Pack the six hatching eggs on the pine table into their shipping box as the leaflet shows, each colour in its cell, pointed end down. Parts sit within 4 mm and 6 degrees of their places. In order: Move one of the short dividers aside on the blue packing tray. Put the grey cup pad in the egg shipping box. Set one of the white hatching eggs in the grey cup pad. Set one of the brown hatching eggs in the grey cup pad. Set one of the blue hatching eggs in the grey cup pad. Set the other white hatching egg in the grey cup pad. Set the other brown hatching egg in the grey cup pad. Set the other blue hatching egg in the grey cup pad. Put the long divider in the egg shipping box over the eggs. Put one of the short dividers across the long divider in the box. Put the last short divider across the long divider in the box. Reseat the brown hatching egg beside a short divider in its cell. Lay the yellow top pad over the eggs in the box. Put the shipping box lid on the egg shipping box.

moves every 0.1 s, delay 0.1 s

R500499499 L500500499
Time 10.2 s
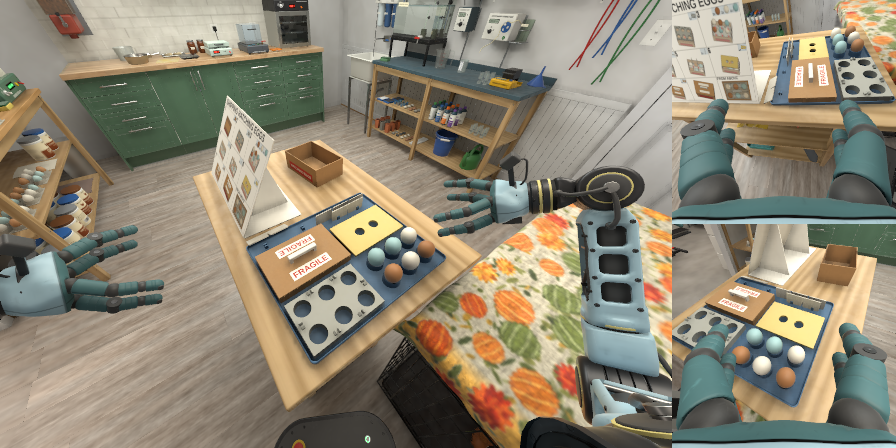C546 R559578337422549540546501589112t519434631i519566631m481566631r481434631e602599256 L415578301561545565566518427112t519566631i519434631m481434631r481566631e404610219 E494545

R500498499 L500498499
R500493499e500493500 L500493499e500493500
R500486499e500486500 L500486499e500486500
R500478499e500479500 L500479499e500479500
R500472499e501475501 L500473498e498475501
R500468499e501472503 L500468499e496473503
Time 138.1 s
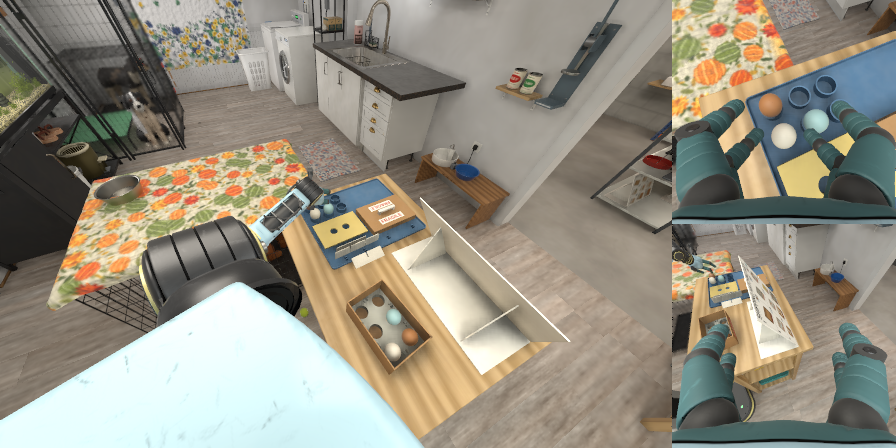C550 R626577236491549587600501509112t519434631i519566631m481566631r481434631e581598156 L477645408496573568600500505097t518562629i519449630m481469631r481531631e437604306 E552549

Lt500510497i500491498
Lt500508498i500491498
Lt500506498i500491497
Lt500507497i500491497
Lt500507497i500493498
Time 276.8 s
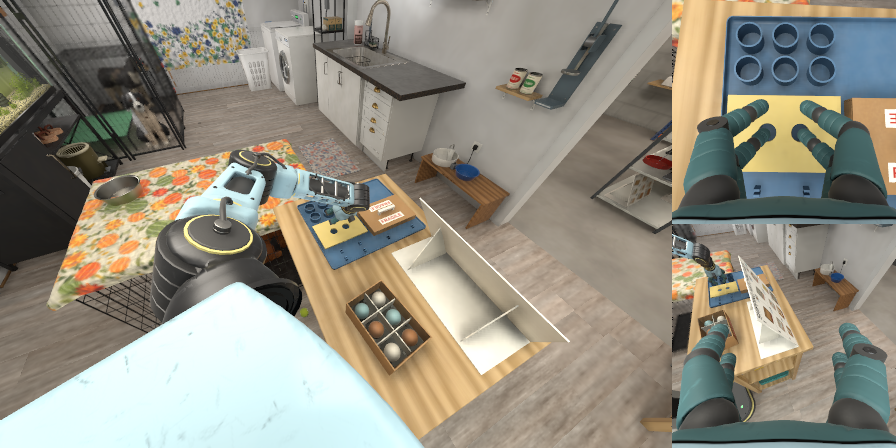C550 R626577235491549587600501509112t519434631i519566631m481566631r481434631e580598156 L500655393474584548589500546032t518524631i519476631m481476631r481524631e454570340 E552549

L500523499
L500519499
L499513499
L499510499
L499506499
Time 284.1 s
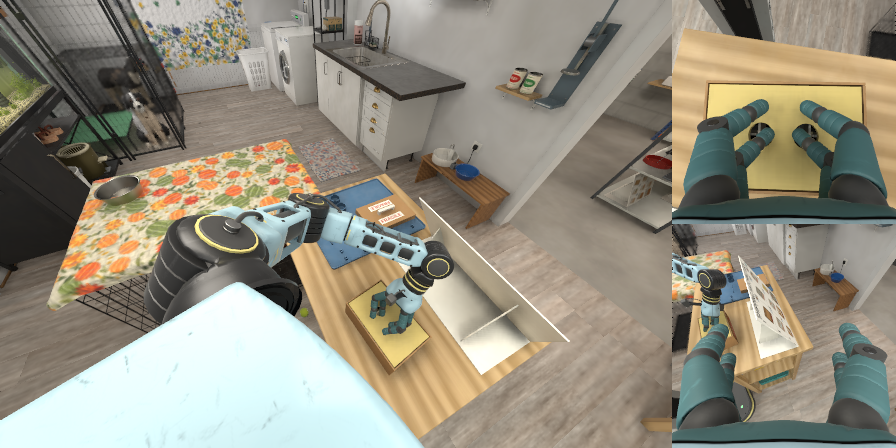C550 R626577235491549587600501509112t519434631i519566631m481566631r481434631e580598156 L530652296457585468443502582032t518524631i519476631m481481632r481517632e481589330 E552549

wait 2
Lm500496500r500503500
Lm500499499r500501499
hold
Lm500501499r500499500
hold
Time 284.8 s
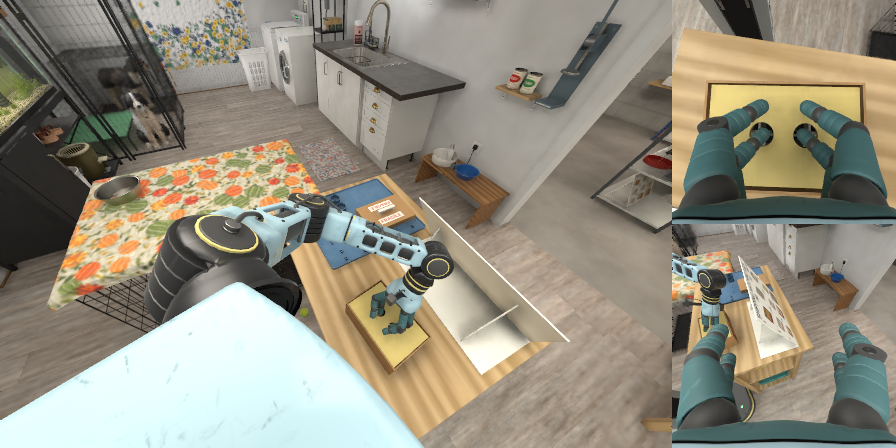C550 R626577235491549587600501509112t519434631i519566631m481566631r481434631e580598156 L530652296457585468443502582032t518524631i519476631m481476631r481523631e481589330 E552549

hold
L499490500
L498480502501499500500
L495471509504494500500
L491468516508488499500
L488471522512483498500
L487476525513481497500
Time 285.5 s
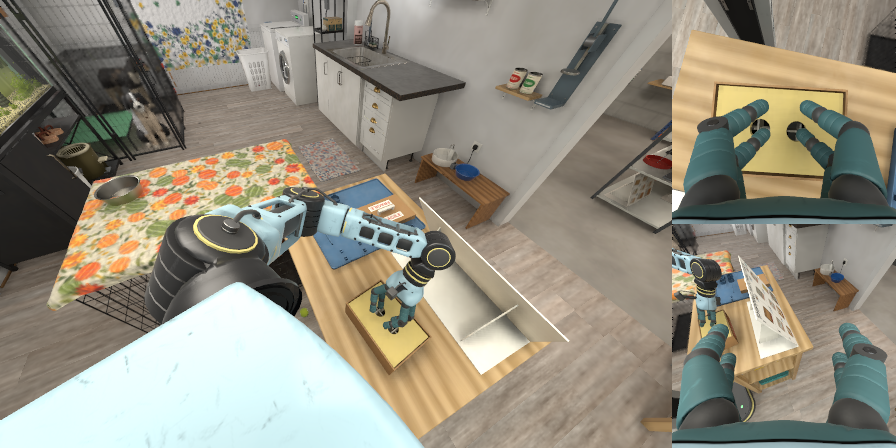C550 R626577235491549587600501509112t519434631i519566631m481566631r481434631e580598156 L529643299461587470436498577032t518524631i519476631m481476631r481522631e475584334 E552549

L488481527513480497500
L489484528512480497500
L490487529512480497500
L490488529511480496500
L490489530511479496500
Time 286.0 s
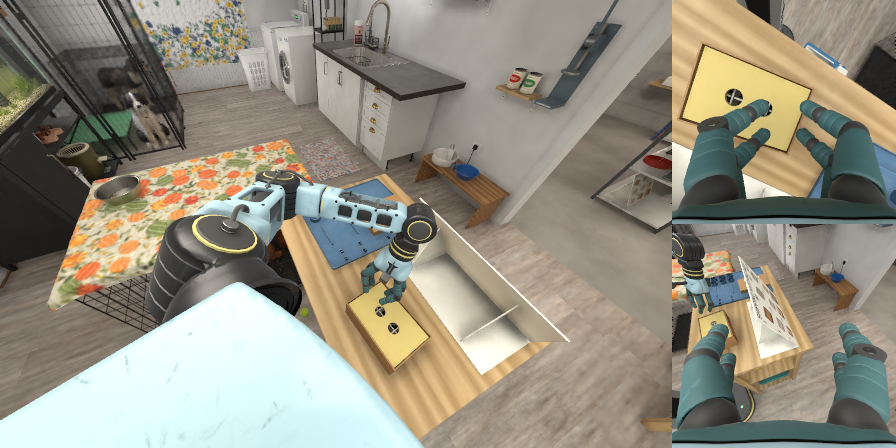C550 R626577235491549587600501509112t519434631i519566631m481566631r481434631e580598156 L525635312474594478415489552032t518524631i519476631m481476631r481522631e463577338 E552549

L491490530510479495500
L491491530510479495500
L492491531509479494500
L493491531508478494500
L494491531508478493500
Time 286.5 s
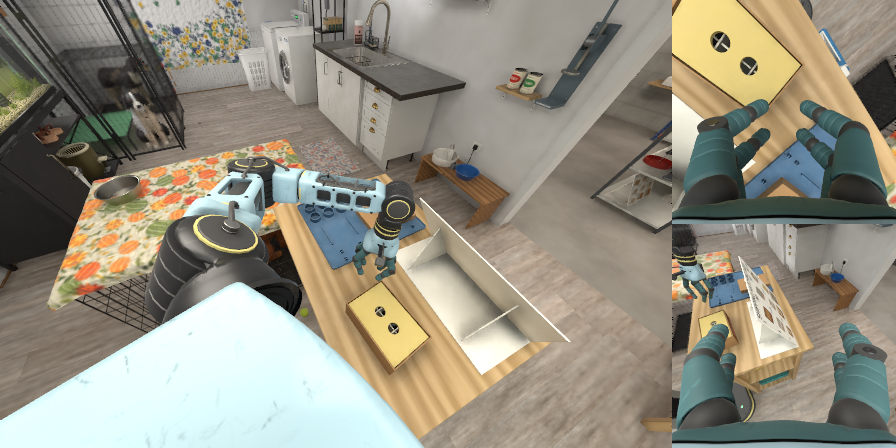C550 R626577235491549587600501509112t519434631i519566631m481566631r481434631e580598156 L522631324486598485403490524032t518524631i519476631m481476631r481522631e453572339 E552549

L494492531507478493500
L495493531507478493500
L496493532506478493500
L497493532506478492500
L497494532505478491500
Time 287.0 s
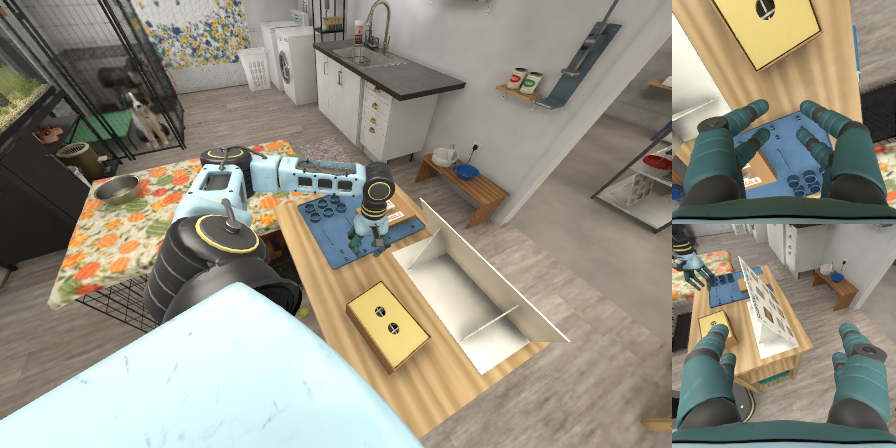C550 R626577236491549587600501509112t519434631i519566631m481566631r481434631e580598156 L520628340502600494401501486032t518524631i519476631m481476631r481522631e442565338 E552549

L498494532504478491500
L499494532503478491500
L500494531503478491500
L501495531503478490500
L501495531502478489500
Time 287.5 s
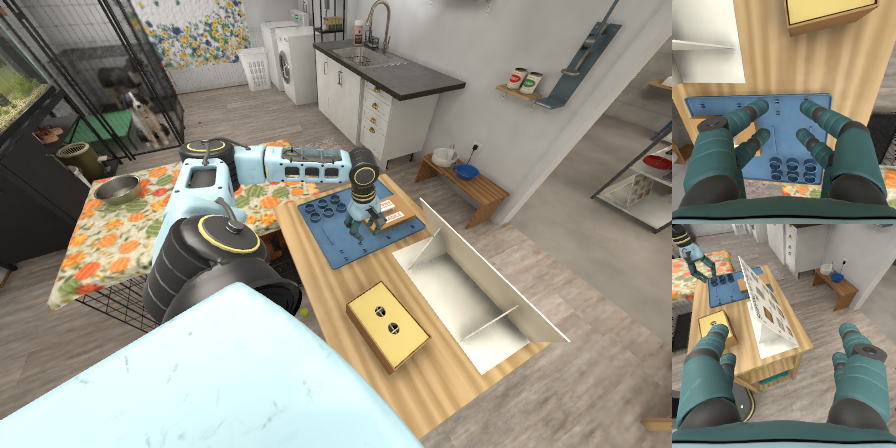C550 R626577236491549587600501509112t519434631i519566631m481566631r481434631e580598156 L520625353514599501410514458032t518524631i519476631m481476631r481522631e438561337 E552549

L502495532501478489500
L503495532501479489500
L505496531500479489500
L506496531500479488500
L507497530499479488500
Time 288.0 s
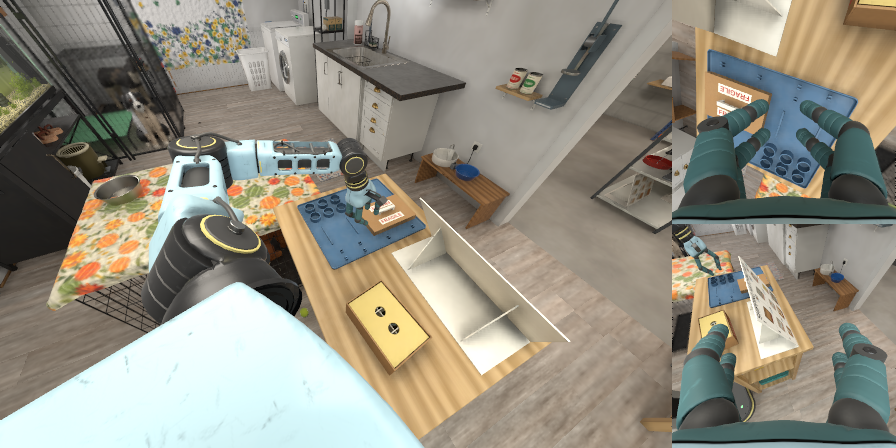C550 R626577236491549587600501509112t519434631i519566631m481566631r481434631e581598156 L523623369530595510435528429032t518524631i519476631m481476631r481522631e435559336 E552549

L507497530499479487500
L509497530498480487500
L510497530497480486500
L511497529497480486500
L513498528496480486500e509505503
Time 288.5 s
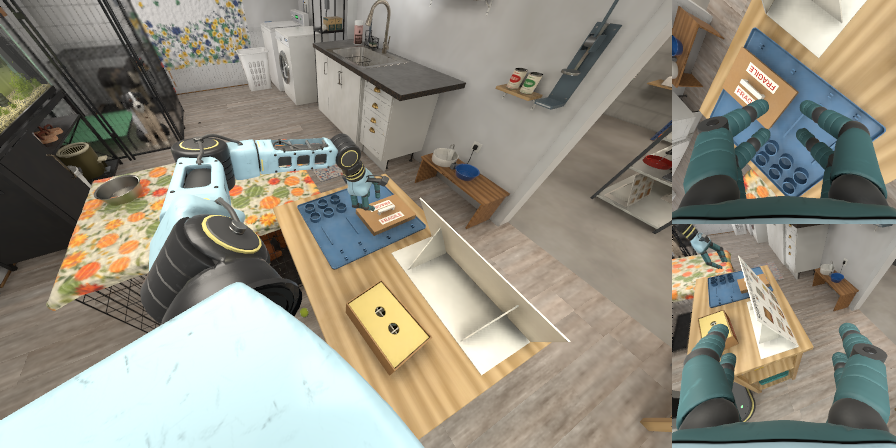C550 R626577235491549587600501509112t519434631i519566631m481566631r481434631e580598156 L527622383543588518467535412032t518524631i519476631m481476631r481522631e437561336 E552549

L514498527496481486500
L516498527495482485500
L517498526495482485500
L518499526494482485500
L520500524494483484500
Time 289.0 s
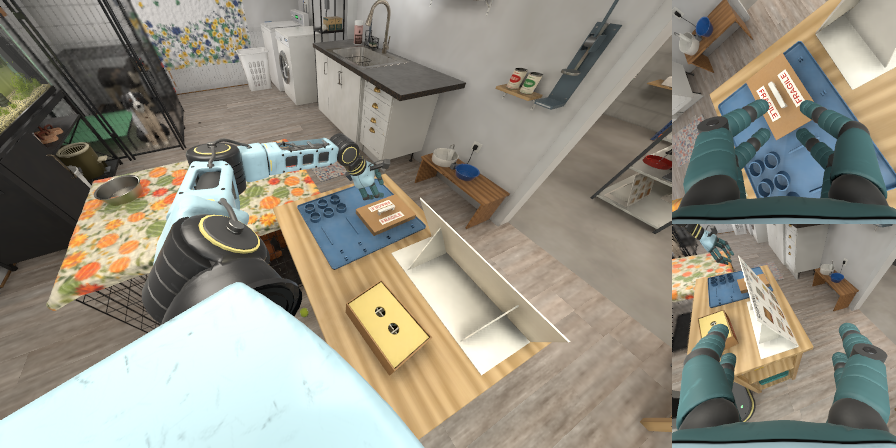C550 R626577235491549587600501509112t519434631i519566631m481566631r481434631e580598156 L534621395555579526500531405032t518524631i519476631m481476631r481522631e442565338 E552549

L521500523493483484500
L522501522493483484500
L523500521492484484500
L524501519492485484500
L524502516492486484500
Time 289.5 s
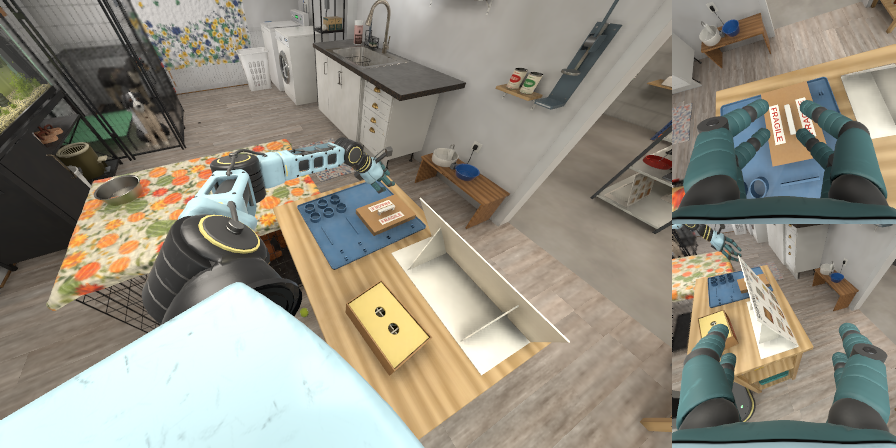C550 R626577235491549587600501509112t519434631i519566631m481566631r481434631e580598156 L543622405565569532528517406032t518524631i519476631m481476631r481522631e450571338 E552549

L522502513493488486500
L519501510494490488500
L512500506497494492500
hold
hold
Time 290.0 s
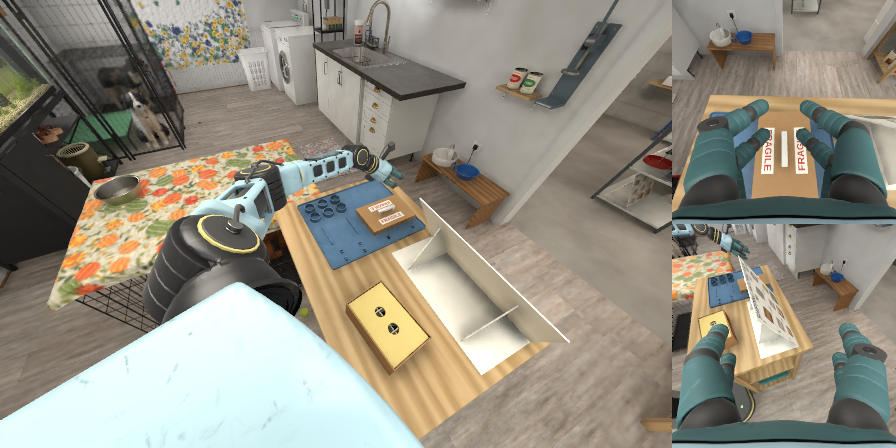C550 R626577235491549587600501509112t519434631i519566631m481566631r481434631e580598155 L552622412572559537546500411032t518524631i519476631m481476631r481522631e459577338 E552549

hold
L499499499500500500500
hold
R499502499 L500501499
R499507499e501507501 L500507498e502507501
R499516499e501516501 L499515498e501515501
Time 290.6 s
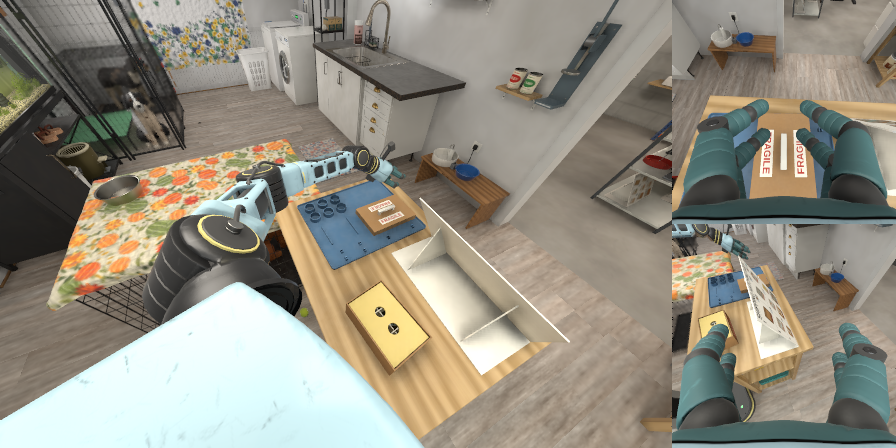C550 R626577235491549587600501509112t519434631i519566631m481566631r481434631e580599155 L552623412572559537546500411032t518524631i519476631m481476631r481522631e459577338 E552549

R499525499e500524500 L499524499e502523500
R500531499e498527500 L499530499e504528499
R500529499e498526500 L500529499e504528499
R499525499e500525500 L499525499e503526500
R499523499e502524500 L499523499e502525500
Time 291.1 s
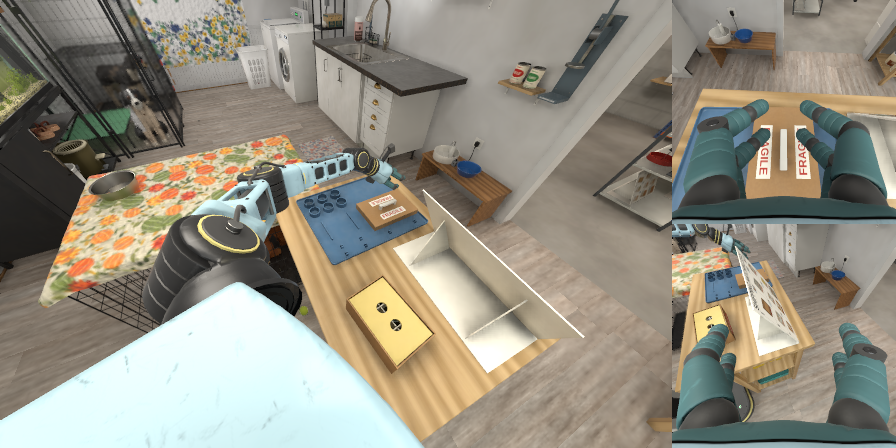C550 R626579235491549587600501509112t519434631i519566631m481566631r481434631e579599155 L552624412572559537546500411032t518524631i519476631m481476631r481522631e460577338 E552549

R499524499e501525500 L499524499e502525500
R499524499e501524501 L499523499e502525500
R499519499e503522501 L499518499e500522501
R499511499e504516501 L499510499e500516501
Le500508501
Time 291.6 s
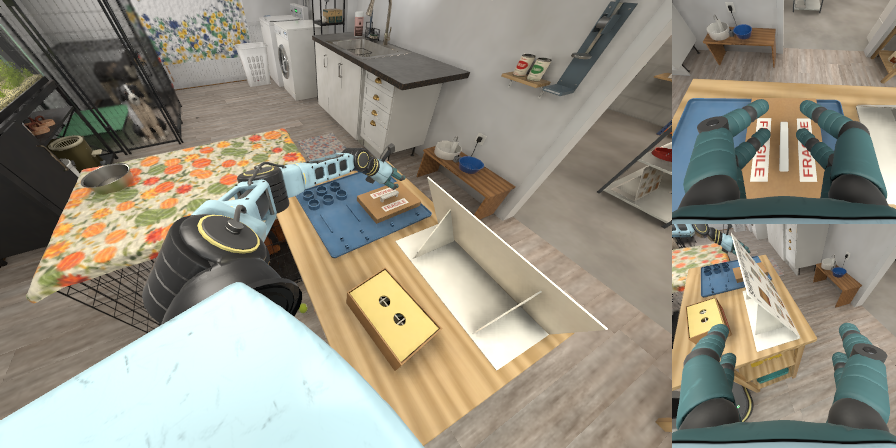C550 R626578235491549587600501509112t519434631i519566631m481566631r481434631e579599155 L552624412572559537546500411032t518524631i519476631m481476631r481522631e459577338 E552549

hold
hold
L500500498
hold
L500501499m500501500
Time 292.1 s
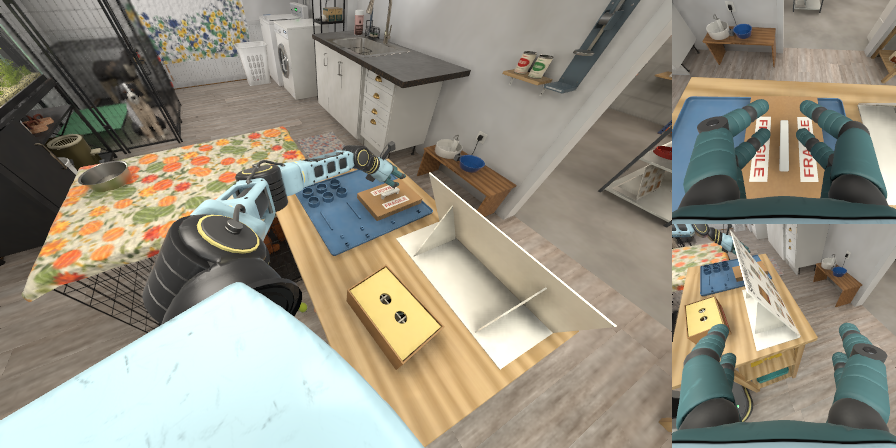C550 R626577235491549587600501509112t519434631i519566631m481566631r481434631e580598156 L552622412572559537546500411032t518524631i519476631m481476631r481522631e459576338 E552549

L499507499t500499501r500501500
L499514498
L499521498
L499525498
L500524499
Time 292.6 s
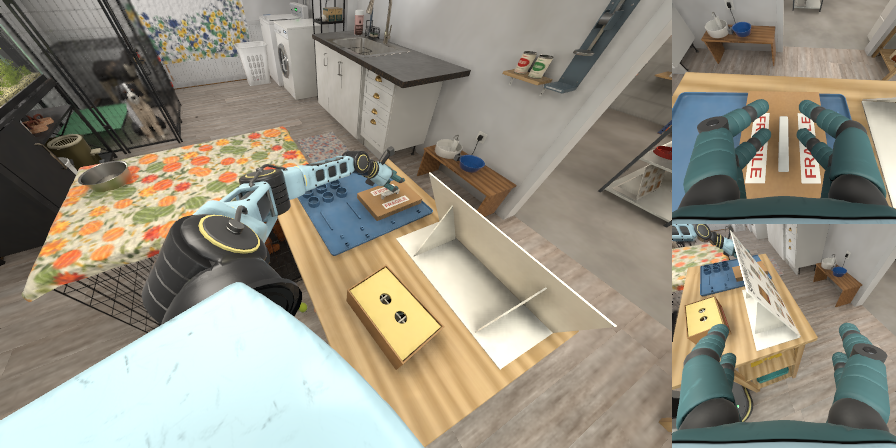C550 R626577235491549587600501509112t519434631i519566631m481566631r481434631e580598156 L552628411572559537546500411031t518523632i519476631m481477631r481523631e460578337 E552549

L499520499
L499515499
L499511498
L499506499
hold
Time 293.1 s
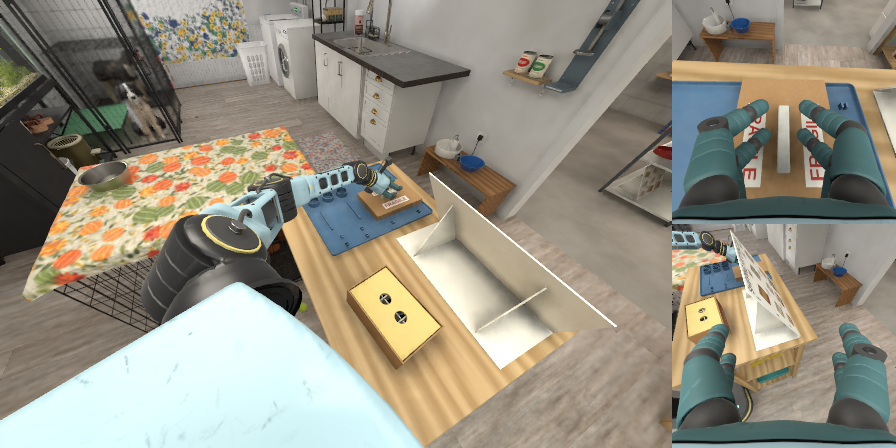C550 R626577235491549587600501509112t519434631i519566631m481566631r481434631e580598156 L552636411572559537546500411031t518523632i519476631m481477631r481523631e464582335 E552549

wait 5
L500498499
hold
hold
hold
Lm500506501r500494501
hold
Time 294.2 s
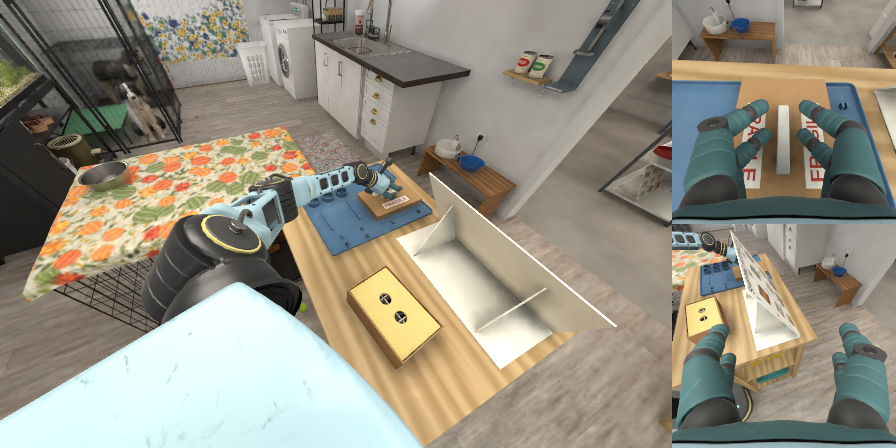C550 R626577235491549587600501509112t519434631i519566631m481566631r481434631e580598156 L552636411572559537546500411031t518523632i519476631m481477631r481523631e464583335 E552549

Lm500507500r500493500
Lm500508499r500492499
Lr500492499
hold
Lm500505500r500493499
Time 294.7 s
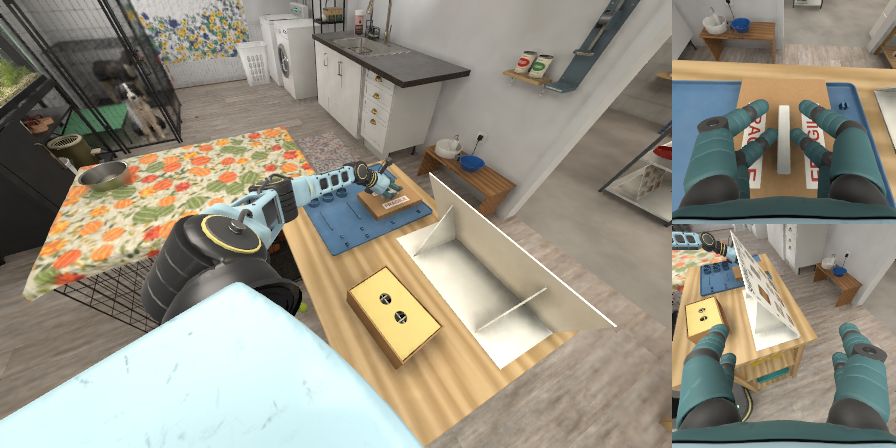C550 R626577235491549587600501509112t519434631i519566631m481566631r481434631e580598156 L552636411572559537546500411031t518523632i519476631m481486632r481513632e464583335 E552549

Lm500508499r500491498
Lm500509498r500490497
Lm500512496r500488496
Lm500512495r500487495
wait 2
L499490498
L496480497500501501500
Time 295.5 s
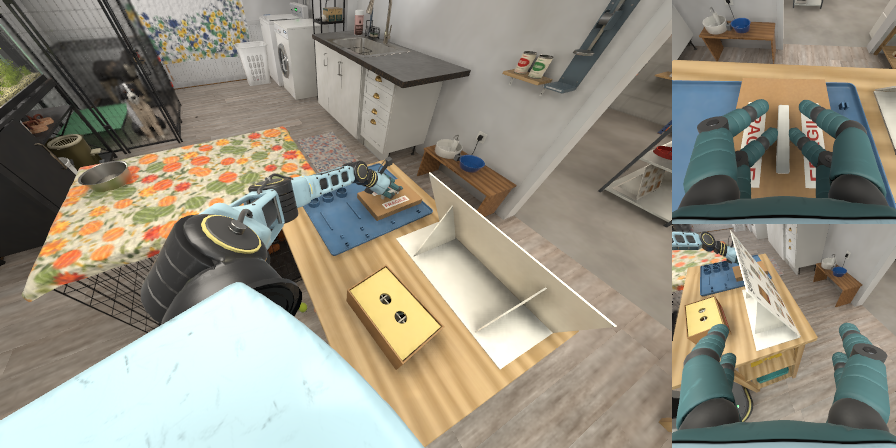C550 R626577235491549587600501509112t519434631i519566631m481566631r481434631e580598156 L552636412572559537546500411031t518523632i519476631m481487632r481512632e464583335 E552549

L485469493499505503500
L473464486499510506500
L463464479498515509500
L458467473498519510500
L457472467497521510500
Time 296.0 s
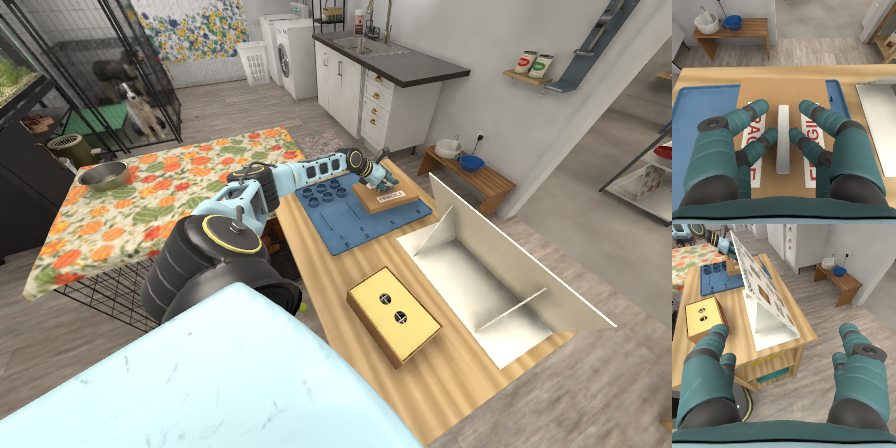C550 R626577235491549587600501509112t519434631i519566631m481566631r481434631e580598155 L545624407571564530537502407031t518523632i519476631m481487632r481512632e452575337 E552549

L458476463497521509500
L461479458497522507500
L464481454497522506500
L468484450496523505500
L473487447496523505500
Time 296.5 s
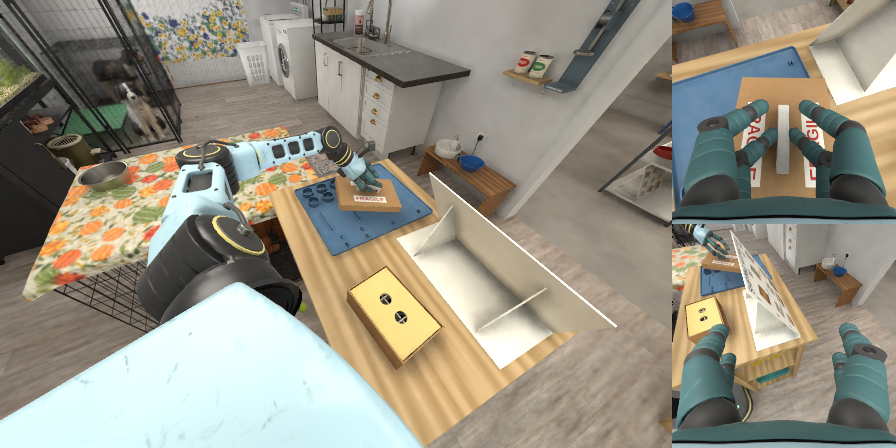C550 R626577236491549587600501509112t519434631i519566631m481566631r481434631e580598156 L526614389567574504504501400031t518523632i519476631m481487632r481512632e433559334 E552549

L479489444496523503500
L485491442496523502500
L491493440495524501500
L496495439494524500500
L501497439494523498500
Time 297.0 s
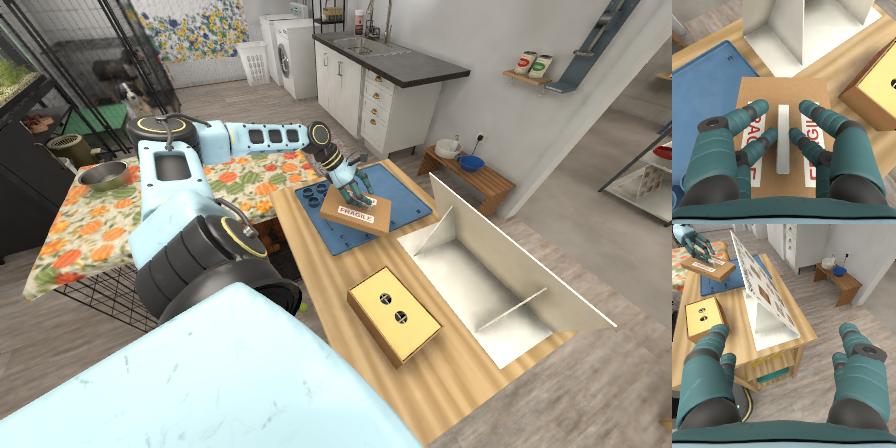C550 R626577236491549587600501509112t519434631i519566631m481566631r481434631e581598156 L519610367562576481474496403031t518523632i519476631m481487632r481512632e427548332 E552549

L506499440494522497500
L511501440494522495500
L516502441493522494500
L519504442493522493500
L522505444493521493500
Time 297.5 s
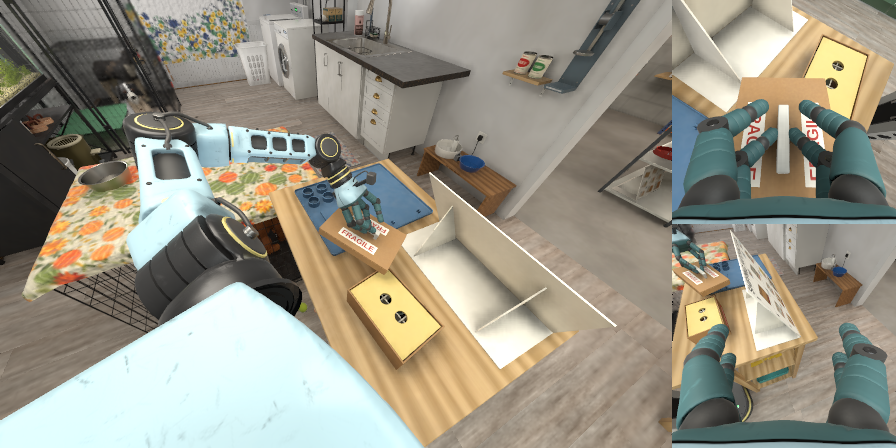C550 R626577236491549587600501509112t519434631i519566631m481566631r481434631e581598156 L522610341554571455444491418031t518523632i519476631m481487632r481512632e427549332 E552549

L523505448493519492500e519535508
L524505453494517492500e520533507
L521505461494514492500
L518504468495512493500
L513503477496508495500
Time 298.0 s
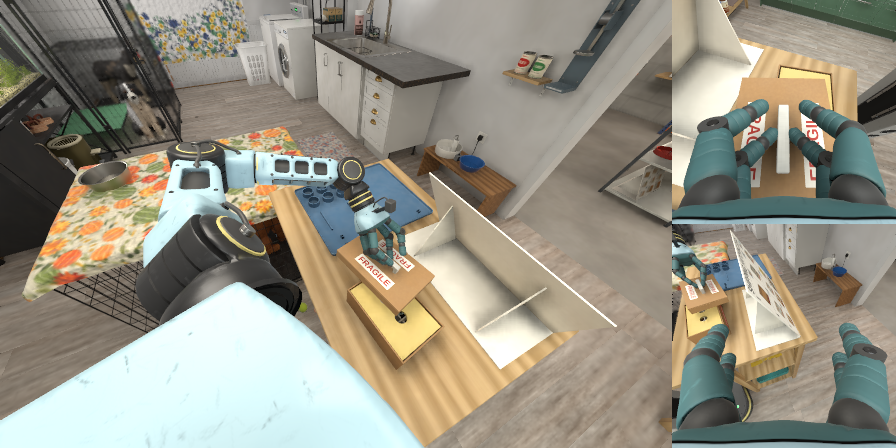C550 R626577236491549587600501509112t519434631i519566631m481566631r481434631e580598156 L533613317545559433421492439031t518523632i519476631m481487632r481512632e436565335 E552549

L509502484498505497500
L504501491499503498500
hold
hold
hold
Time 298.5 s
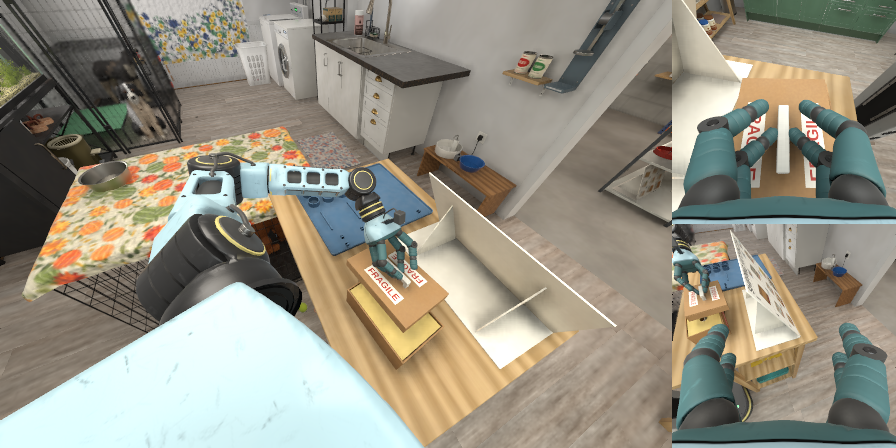C550 R626577236491549587600501509112t519434631i519566631m481566631r481434631e580598156 L536614312543555429417493445031t518523632i519476631m481487632r481512632e439569335 E552549

hold
hold
L499500500
hold
L499500500
L499500500
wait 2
L499500492
L498500485
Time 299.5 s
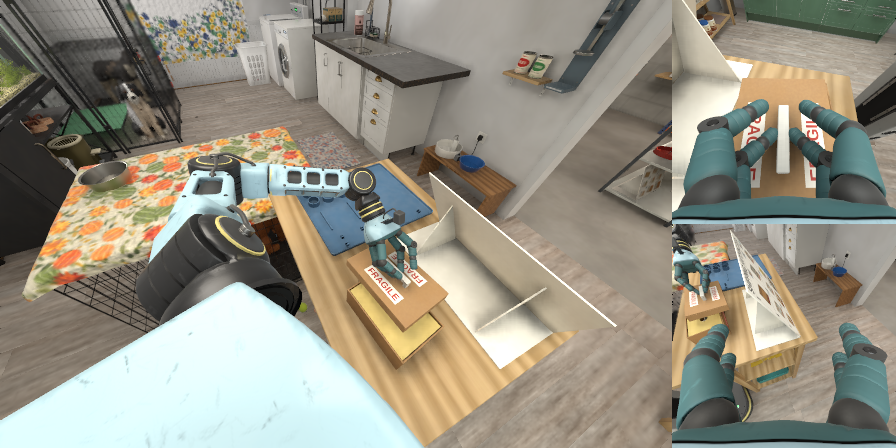C550 R626577236491549587600501509112t519434631i519566631m481566631r481434631e580598156 L536614312543555429417493445031t518523632i519476631m481487632r481512632e438569335 E552549

L497501475
L497501469
L497502469
L497504473
L498507483
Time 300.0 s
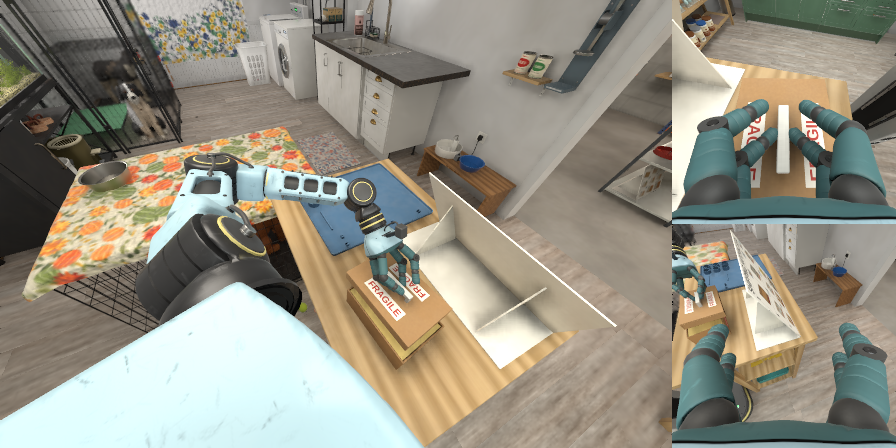C550 R626577236491549587600501509112t519434631i519566631m481566631r481434631e580598156 L535615301543555429417493445031t518523632i519476631m481487632r481512632e437568335 E552549

L498509491
L498507495
L498504496501500500500
L498504494504500499500
L497507494507500497500
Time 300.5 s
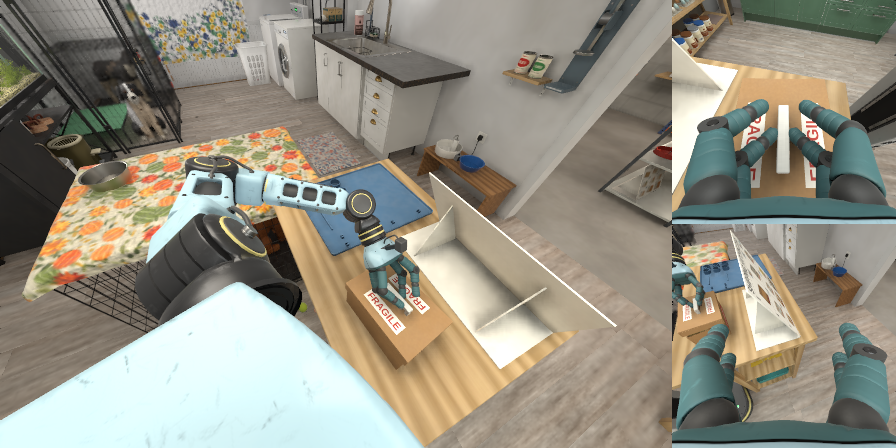C550 R626577236491549587600501509112t519434631i519566631m481566631r481434631e580598156 L535618297543555429417493445031t518523632i519476631m481487632r481512632e437569334 E552549

L497511495506500497500
L498513498
L499512499
L500510500
L499507500
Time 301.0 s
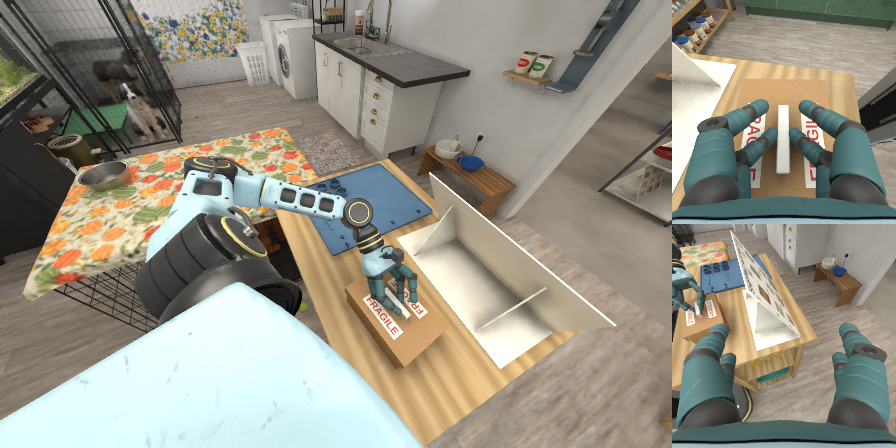C550 R626577236491549587600501509112t519434631i519566631m481566631r481434631e580598156 L534623296545559432417499445031t518523632i519476631m481487632r481512632e436570334 E552549

L499503500501500500500
hold
hold
hold
Lm500495500r500505500
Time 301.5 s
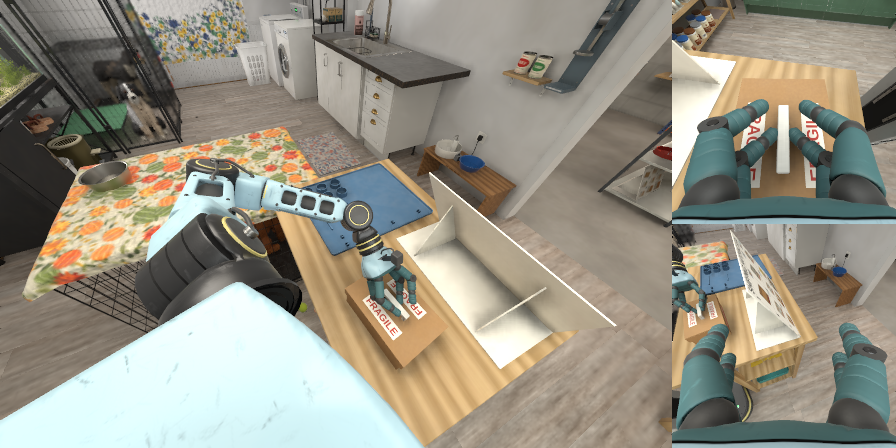C550 R626577236491549587600501509112t519434631i519566631m481566631r481434631e580598156 L534624296545559433417500444031t518523632i519476631m481487632r481512632e436570334 E552549

Lm500493500r500507500
Lr500506499
Lm500495500r500505500
Lm500499499r500501499
hold
hold
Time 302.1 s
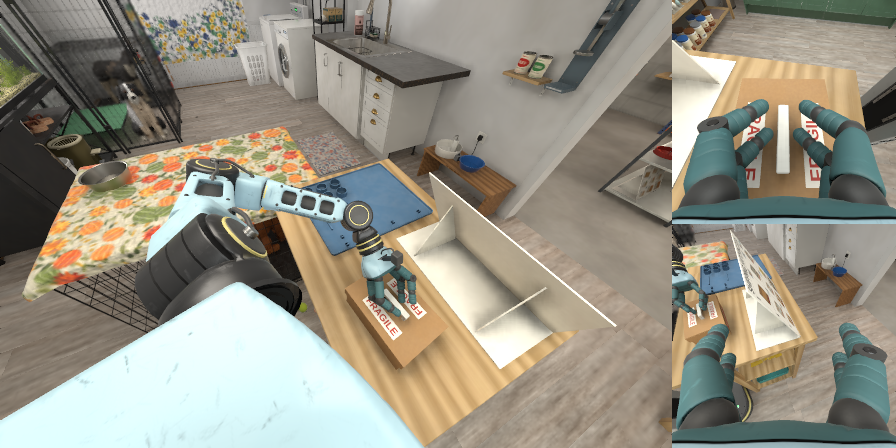C550 R626577236491549587600501509112t519434631i519566631m481566631r481434631e580598156 L534624296545559433417500444031t518523632i519476631m481480631r481518631e436570334 E552549

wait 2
L499489499t500510500i500491500m500487500r500515500
L498477501t500522500i500479500m500475500r500527500
L494462508t500523500i500477500m500474500r500527500
L488452516t500515499m500482499
L482450525r500509499
L479453530
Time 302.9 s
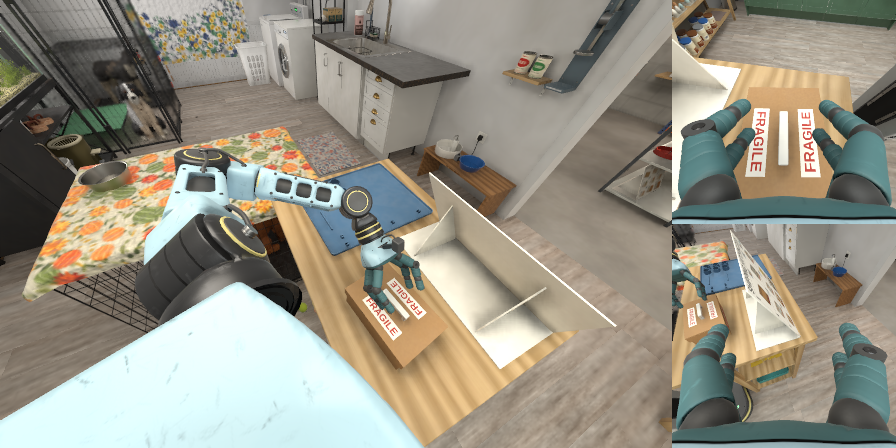C550 R626577236491549587600501509112t519434631i519566631m481566631r481434631e580598156 L532611300545560433417500444077t518547631i519454631m481454631r481545632e432560334 E552549

L479462530
L481470527
L485479520
L490486514
L494493507
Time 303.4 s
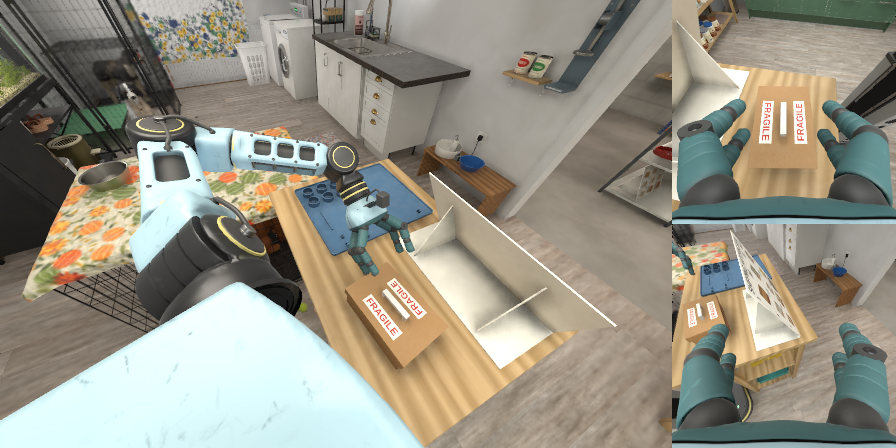C550 R626577236491549587600501509112t519434631i519566631m481566631r481434631e581598156 L525597310545559433417500444079t518548631i519452631m481452631r481548631e427548332 E552549

hold
hold
hold
hold
hold
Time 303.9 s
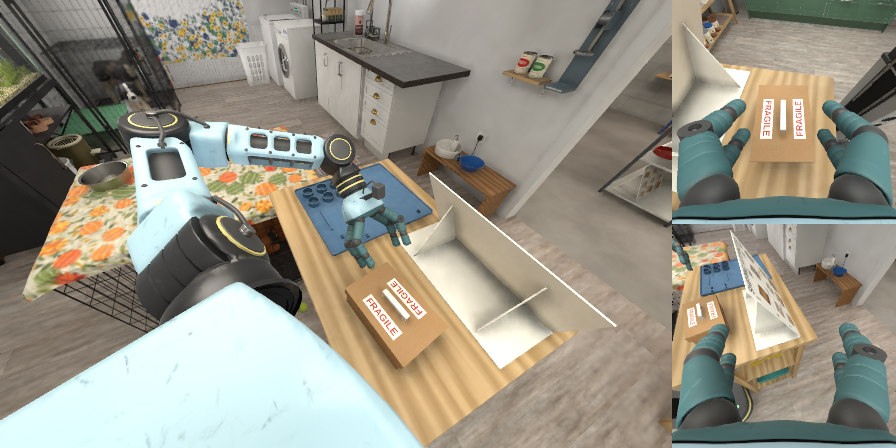C550 R626577236491549587600501509112t519434631i519566631m481566631r481434631e581598156 L523595312545559433417500444080t518548631i519452631m481452631r481548631e426547331 E552549

hold
hold
hold
hold
hold
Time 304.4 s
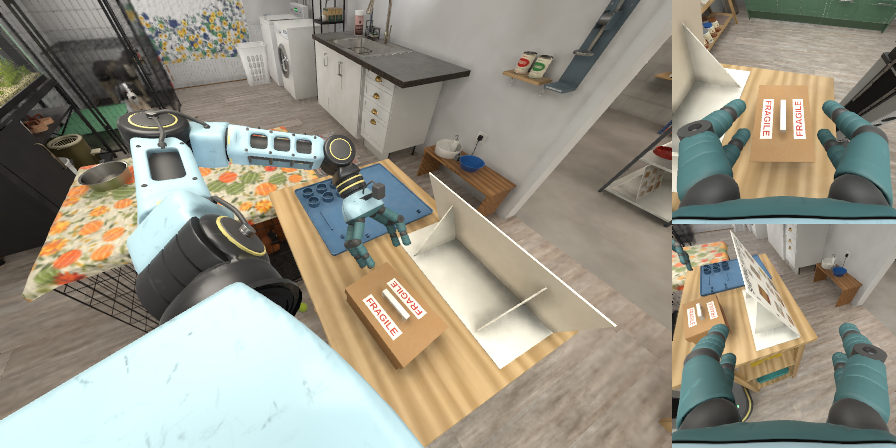C550 R626577236491549587600501509112t519434631i519566631m481566631r481434631e581598156 L523595312545559433417500444080t518548631i519452631m481452631r481548631e426547331 E552549

done
